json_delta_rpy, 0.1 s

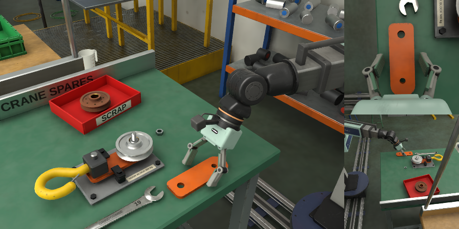R 690 -190 18, 55 0 -84, 0 -100 0, 74. Base. Camera 1075 203 581, -49 -64 -59, -79 61 0

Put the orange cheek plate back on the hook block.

{"arm": {"grip": 0.35}}
